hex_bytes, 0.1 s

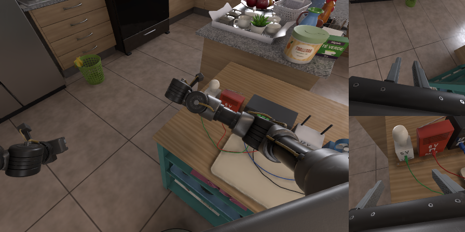R 102 551 568, 44 71 56, 78 0 -62, 110. L -445 569 341, -25 71 66, 94 0 35, 27. Camera 712, 0 77 64, 100 0 0

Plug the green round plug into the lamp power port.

done
